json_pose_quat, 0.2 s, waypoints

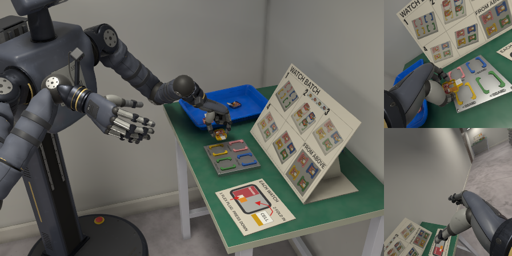R 514 -168 394, 66 65 -38, 72 -70 5, 96, tips 15 -12 123, 21 106 124, 4 106 125, -13 107 122, -28 104 102. L 509 276 75, 13 -7 -99, -70 -71 -4, 20, tips 15 -23 124, 16 -72 126, 6 -45 63, -10 -42 56, -22 -42 51. Base. Camera 1053 -898 933, -41 73 -54, 88 47 -4
{"right": {"position": [0.514, -0.168, 0.394], "rotation": [0.200, -0.760, -0.335, -0.521], "gripper": 0.096, "thumb": [0.015, -0.012, 0.123], "index": [0.021, 0.106, 0.124], "middle": [0.004, 0.106, 0.125], "ring": [-0.013, 0.107, 0.122], "little": [-0.028, 0.104, 0.102]}, "left": {"position": [0.509, 0.276, 0.075], "rotation": [0.007, 0.923, -0.378, 0.074], "gripper": 0.020, "thumb": [0.015, -0.023, 0.124], "index": [0.016, -0.072, 0.126], "middle": [0.006, -0.045, 0.063], "ring": [-0.010, -0.042, 0.056], "little": [-0.022, -0.042, 0.051]}, "base": [0.000, 0.000, 0.000]}

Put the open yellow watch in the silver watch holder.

{"left": {"position": [0.509, 0.258, 0.053], "rotation": [0.026, 0.916, -0.395, 0.065], "gripper": 0.005, "thumb": [0.016, -0.041, 0.120], "index": [0.018, -0.054, 0.121], "ring": [-0.011, -0.042, 0.057], "little": [-0.021, -0.041, 0.052]}}
